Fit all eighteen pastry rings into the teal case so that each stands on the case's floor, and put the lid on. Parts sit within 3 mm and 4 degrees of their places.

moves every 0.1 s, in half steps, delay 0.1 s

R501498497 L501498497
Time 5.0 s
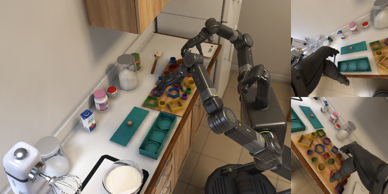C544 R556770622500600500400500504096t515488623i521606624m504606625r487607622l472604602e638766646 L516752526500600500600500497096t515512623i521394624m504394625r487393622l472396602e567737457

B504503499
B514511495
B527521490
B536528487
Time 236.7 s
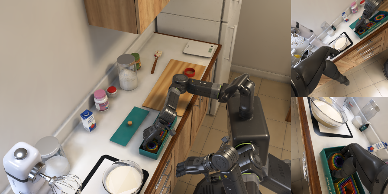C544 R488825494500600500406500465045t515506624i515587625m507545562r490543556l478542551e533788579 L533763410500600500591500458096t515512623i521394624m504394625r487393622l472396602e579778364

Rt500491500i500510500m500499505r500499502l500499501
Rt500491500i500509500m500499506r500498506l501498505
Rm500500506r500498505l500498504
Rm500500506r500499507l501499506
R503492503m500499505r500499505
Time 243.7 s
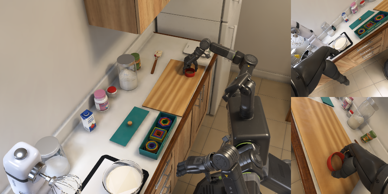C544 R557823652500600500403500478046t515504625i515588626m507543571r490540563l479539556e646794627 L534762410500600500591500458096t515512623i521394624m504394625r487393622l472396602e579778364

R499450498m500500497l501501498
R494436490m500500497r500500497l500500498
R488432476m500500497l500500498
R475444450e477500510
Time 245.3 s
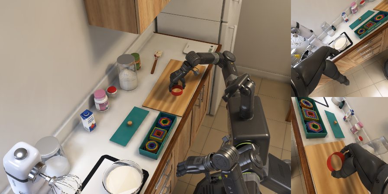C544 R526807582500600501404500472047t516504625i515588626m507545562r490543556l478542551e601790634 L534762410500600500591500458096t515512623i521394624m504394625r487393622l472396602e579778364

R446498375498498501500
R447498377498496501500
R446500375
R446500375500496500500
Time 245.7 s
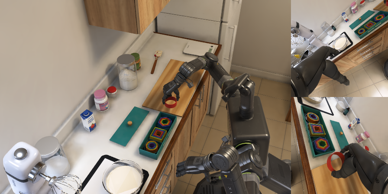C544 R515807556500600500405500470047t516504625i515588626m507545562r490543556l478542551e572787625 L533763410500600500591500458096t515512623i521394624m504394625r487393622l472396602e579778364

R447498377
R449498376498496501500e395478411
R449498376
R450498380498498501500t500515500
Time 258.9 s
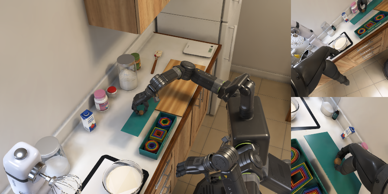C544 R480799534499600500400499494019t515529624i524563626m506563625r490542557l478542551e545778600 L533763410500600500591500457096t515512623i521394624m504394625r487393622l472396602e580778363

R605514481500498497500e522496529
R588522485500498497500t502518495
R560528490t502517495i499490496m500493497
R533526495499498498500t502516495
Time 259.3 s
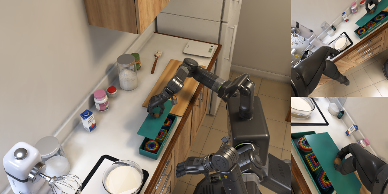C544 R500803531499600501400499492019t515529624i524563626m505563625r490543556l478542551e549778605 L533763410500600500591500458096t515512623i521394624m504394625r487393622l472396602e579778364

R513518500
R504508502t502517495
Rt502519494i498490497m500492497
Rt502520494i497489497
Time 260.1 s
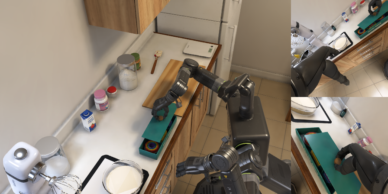C544 R502806530500600500400500491019t515529624i524563626m505563625r490543556l478542551e549780606 L533763410500600500591500457096t515512623i521394624m504394625r487393622l472396602e579778364

hold
R499498493t502517495m500493497
R497498481501500504500
R490498461504500507500
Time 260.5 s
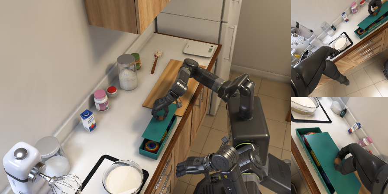C544 R502806529500600500400500491019t515529624i524563626m505563625r490543556l478542551e548780604 L533763410500600500591500457096t515512623i521394624m504394625r487393622l472396602e579778364

R484498445505500512500
R484502445505502512500i498489496
R490506458502502509500
R496508480501500504500
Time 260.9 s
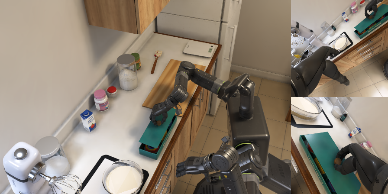C544 R498807519493600503401493492019t515529624i524563626m505563625r490543556l478542551e541778595 L533763410500600500591500458096t515512623i521394624m504394625r487393622l472396602e579778364

R500508497
R503508503500500503500t502519494m500492497
R504510502
R503512500501500502500
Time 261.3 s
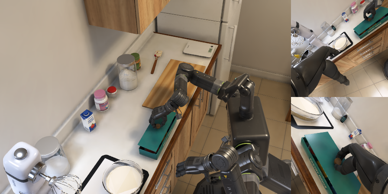C544 R498810517490599504401491492019t515529624i524563626m505563625r490543556l478542551e541780594 L533763410500600500590500457096t515512623i521394624m504394625r487393622l472396602e579778364

R503512500i498488497
R502506499
R500502497
R499498496
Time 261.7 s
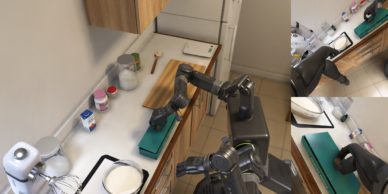C544 R498812516490599504401491492019t515529624i524563626m505563625r490543556l478542551e541781594 L533763410500600500591500458096t515512623i521394624m504394625r487393622l472396602e579778364

R500498497t502518494i498489496m501493497
R502500499497500503500t502517495
R504504502494500502500t501516495
R508502503i499490497
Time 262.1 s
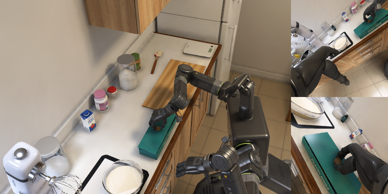C544 R497812516490599503401490492019t515528624i524563626m506563625r490543556l478542551e540782594 L533763410500600500591500458096t515512623i521394624m504394625r487393622l472396602e579778364

R508498503t502518495e504498507
R508498501e501494502
R508500501499500498500e501496502
R504502502495500491500
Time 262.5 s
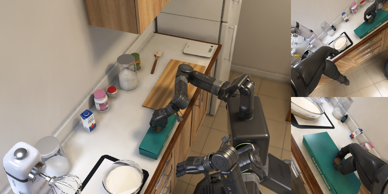C544 R499813516490599502401490492019t515529624i525563626m506563625r490543556l478542551e541781595 L533763410500600500591500458096t515512623i521394624m504394625r487393622l472396602e579778364

R498504504492500488500
R495506504494500490500
R495504504498500494500t501516495m500494498
hold
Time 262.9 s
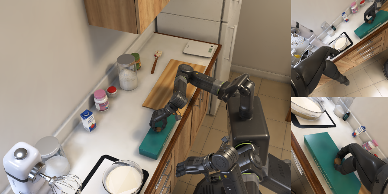C544 R498815516497600498400497492019t516529624i525563626m506563625r490543556l478542551e541783595 L533763410500600500591500458096t515512623i521394624m504394625r487393622l472396602e579778364

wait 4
R503500503t501508498i499495499m500497499
Rt500499500i500499500m500499500
Ri500501500m500501500
Rt500498500i500501500m500502500
Rt500498500i500502500m500503500
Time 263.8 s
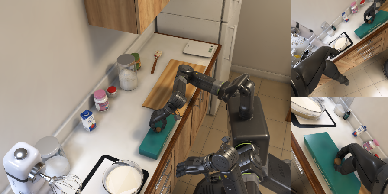C544 R498815516497600498400497492024t516526624i525566626m507566626r490543556l478542551e541783595 L533763410500600500591500458096t515512623i521394624m504394625r487393622l472396602e579778364

Rt500498500i500503500m500503500
Rt500493500i500510499m500508500r500500503l500499503
Rt500488500i499514499m500513500r500499504
Rt500486500i499514499m500514500r500498507l501498506
Rt500491500l500499504
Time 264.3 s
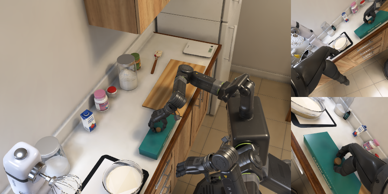C544 R498815516497600498400497492043t515518624i525577626m507576626r490542559l478541553e541783596 L533763410500600500591500458096t515512623i521394624m504394625r487393622l472396602e579778364

Rr500500503l500500503
Rr500500502l500500502
Rr500500502
hold
R501494502r500500502l501500501
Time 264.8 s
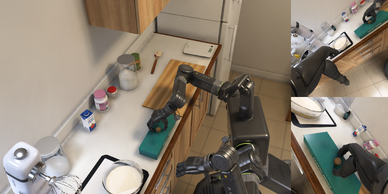C544 R498815516497600498400497492056t515511624i524583625m507582626r490541565l478540558e541783596 L533763410500600500591500457096t515512623i521394624m504394625r487393622l472396602e579778364

R501490502
R503472503
R504450502l500499501
R516426507
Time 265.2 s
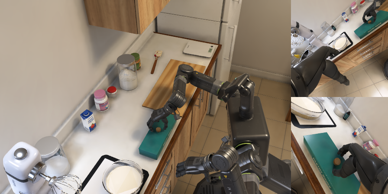C544 R498811516497600498400497492056t515511624i524583625m507582626r490541566l479540559e541781595 L533763410500600500591500458096t515512623i521394624m504394625r487393622l472396602e579778364

R537412513
R559408520e522446513
R575416526e527446516
R568440524e527462519
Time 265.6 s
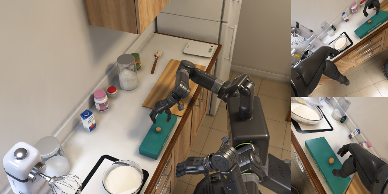C544 R506794519497600498400496492056t515511624i524583625m507582626r490541566l479539560e545771597 L533763410500600500591500458096t515512623i521394624m504394625r487393622l472396602e579778364

R548464516
R523486509
R508494503
hold
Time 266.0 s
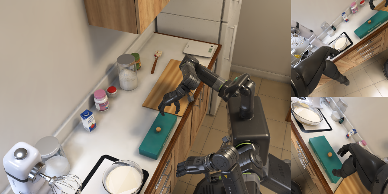C544 R515788521497600498400497492056t515511624i524583625m507582626r490541566l479539560e547768599 L533763410500600500591500457096t515512623i521394624m504394625r487393622l472396602e579778364

hold
hold
hold
hold
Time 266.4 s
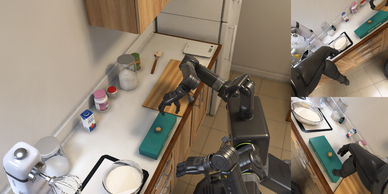C544 R515788521497600498400497492056t515511624i524583625m507582626r490541566l479539560e547768599 L533763410500600500591500458096t515512623i521394624m504394625r487393622l472396602e579778364

hold
hold
hold
hold
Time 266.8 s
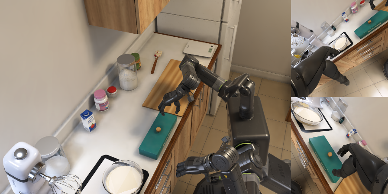C544 R515788521497600498400497492056t515511624i524583625m507582626r490541566l479539560e547768599 L533763410500600500591500457096t515512623i521394624m504394625r487393622l472396602e579778364

done
